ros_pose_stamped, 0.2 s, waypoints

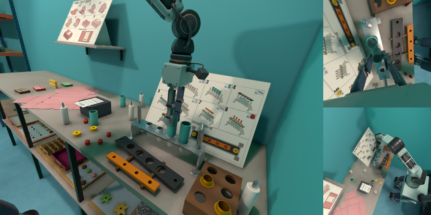R 495 -259 944, 1 0 -100, -100 1 -1, 34. Base. Camera 89 -453 1165, 79 48 -39, 54 -83 8
pose: {position: {x: 0.4946, y: -0.2586, z: 0.9438}, orientation: {x: -0.702, y: 0.712, z: -0.001, w: 0.002}}
gripper: {position: 0.0344}
base: {forward: 0.0000, left: 0.0000, turn_left: 0.000}

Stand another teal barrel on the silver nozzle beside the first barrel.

pose: {position: {x: 0.4946, y: -0.2584, z: 0.9385}, orientation: {x: -0.702, y: 0.712, z: -0.002, w: 0.003}}
gripper: {position: 0.0298}
base: {forward: 0.0000, left: 0.0001, turn_left: 0.000}
